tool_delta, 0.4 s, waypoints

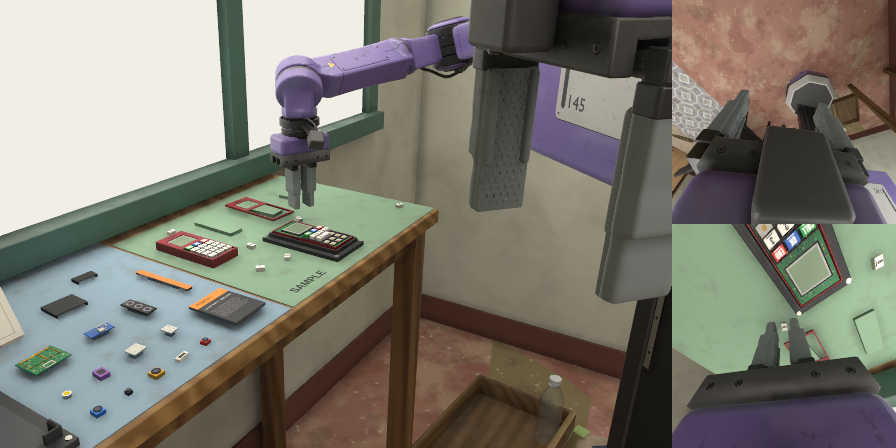R -61 385 1073, 1 100 -1, -85 0 -52, 18. L 103 107 270, 0 100 0, -29 0 96, 94. Base. Camera 432, 0 37 93, 100 -1 0

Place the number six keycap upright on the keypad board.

R488498512500499505500 L500500500 B500500500
